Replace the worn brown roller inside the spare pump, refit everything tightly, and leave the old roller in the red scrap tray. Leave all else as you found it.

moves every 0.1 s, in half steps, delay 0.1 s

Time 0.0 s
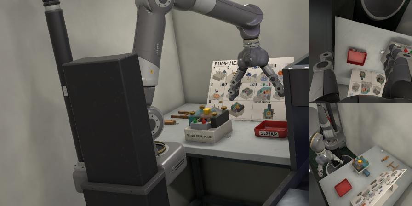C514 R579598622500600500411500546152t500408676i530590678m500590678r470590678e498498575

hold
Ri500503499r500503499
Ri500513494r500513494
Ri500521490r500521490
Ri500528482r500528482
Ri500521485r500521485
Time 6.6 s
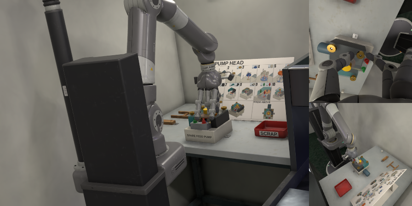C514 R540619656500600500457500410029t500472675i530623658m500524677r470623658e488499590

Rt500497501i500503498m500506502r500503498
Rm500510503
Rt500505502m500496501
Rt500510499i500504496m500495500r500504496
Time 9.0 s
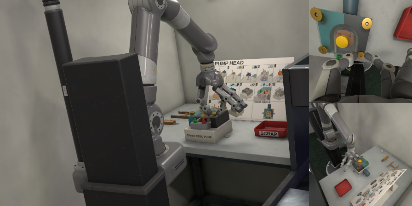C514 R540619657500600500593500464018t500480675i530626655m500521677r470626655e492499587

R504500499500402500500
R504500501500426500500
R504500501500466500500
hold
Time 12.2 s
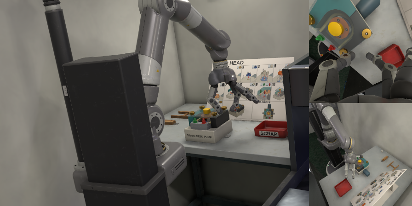C514 R553618660500600500599500517029t500474675i530625657m500527678r470625657e499502591

R469500526t500499501
R463500510t500498501
R461500493t500496502
R470500478t500495502
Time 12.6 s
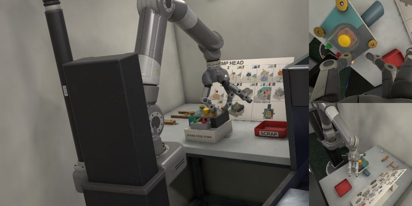C514 R545618663500600500599500517028t500475675i530625657m500527678r470625657e497502591

R484500465t500494502
R498502458t500495501
R512502460
R522502466
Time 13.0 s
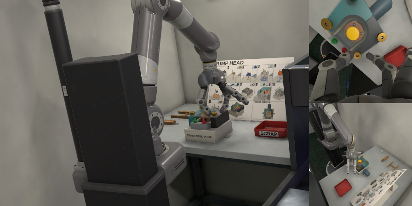C514 R543618656500600500599500517036t500467677i530625657m500527678r470625657e493499586

R532500477
R539500493t500503499
R539500509t500504499
R533500526t500506499
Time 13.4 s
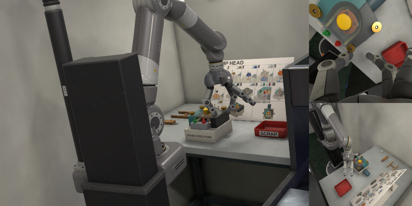C514 R550618653500600500599500517037t500467677i530625657m500527678r470625657e496500587

R522500538
R503498548t500505499
R483500543t500502500
R470500530
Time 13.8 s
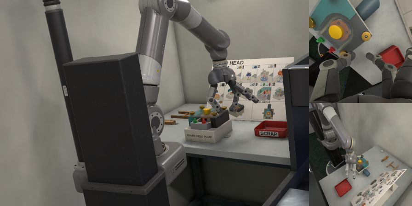C514 R552618661500600500599500517030t500474675i530625657m500527678r470625657e499503592

R464500514t500498500
R464500497t500497501
R465502481t500495501
R478500470t500495501
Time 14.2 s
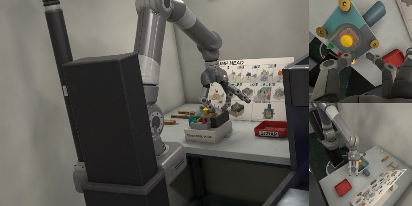C514 R544618662500600500599500517029t500474675i530625657m500527678r470625657e496501591

R490500463t500495501
R501502471t500496501
R505502489t500499500
hold
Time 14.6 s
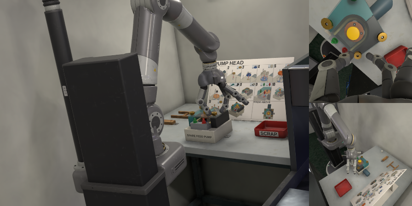C514 R543618657500600500599500516036t500467676i530625657m500527678r470625657e493500587

Rt500502500
R503500497t500503500
R508500485t500504500
R517500473t500505499
R529500474t500506499
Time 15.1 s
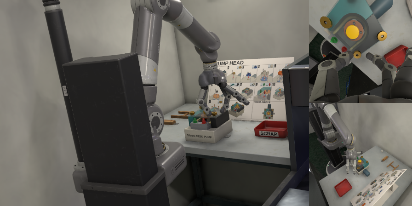C514 R543618655500600500599500516036t500467677i530625657m500527678r470625657e493499586

R536500486
R538500505t500507498
R534500521
R522500536t500506498
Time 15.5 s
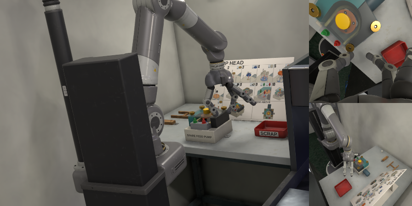C514 R551618653500600500599500517033t500470676i530625657m500527678r470625657e497501588

R506500543
R491500539t500501500e513508515
R478498532t500498501
R467500519t500497501
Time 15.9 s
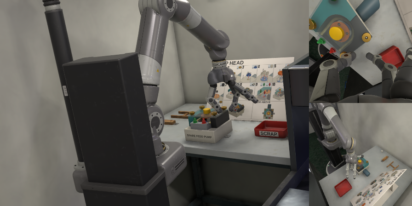C514 R551618662500600500599500517028t500475675i530625657m500527678r470625657e500503592

R462500505t500496501
R464500485t500495501
R476500472t500495501
R488500462t500495501
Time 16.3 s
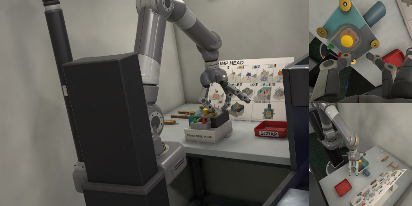C514 R544618662500600501599500517030t500473675i530625657m500527678r470625657e495501589

R502500459
R515500462
R524502469t500502500
R534500479t500503500
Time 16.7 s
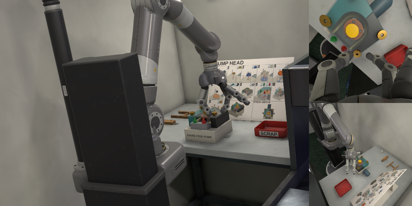C514 R544618654500600500599500516037t500466677i530625657m500527678r470625657e494499586

R540500495t500505499
R539500516t500506499
R529500532t500506499
R513498542t500506499
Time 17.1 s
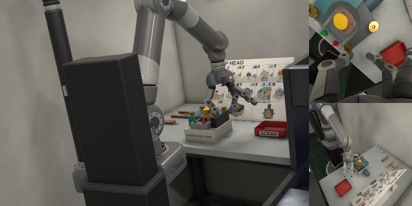C514 R552618654500600500599500517034t500469676i530625657m500527678r470625657e498501589

R496500544
R479500536
R469502526t500498500
R463500510t500497500
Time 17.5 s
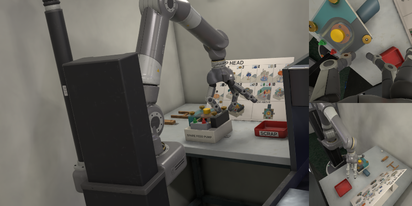C514 R550618663500600500599500517028t500475675i530625657m500527678r470625657e499503592

R463500493t500495501
R473500477t500495501
R484500465t500495501
R498500458t500495501
